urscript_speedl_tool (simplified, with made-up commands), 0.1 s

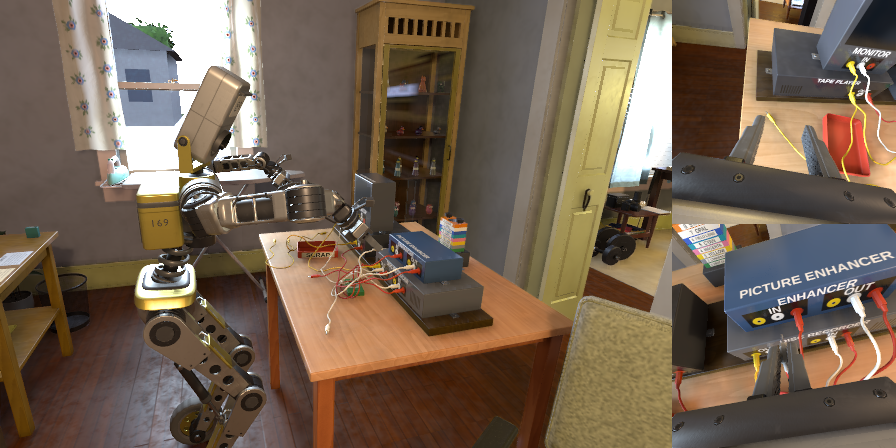R 137 457 1183, 68 70 19, 27 0 -96, 10. L -144 410 1676, 76 64 6, 8 0 -100, 47. Base. Camera 1409, 1 31 95, 100 -2 0

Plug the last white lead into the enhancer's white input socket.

right: speedl(in_tool([0.024, -0.007, 0.085, 0.00, 0.00, 0.00]), a=5)
right: rq_move(237)
left: speedl(in_tool([0.000, 0.000, 0.000, 0.00, 0.00, 0.00]), a=5)
left: rq_move(146)
set_base([0.000, 0.000, 0.00])
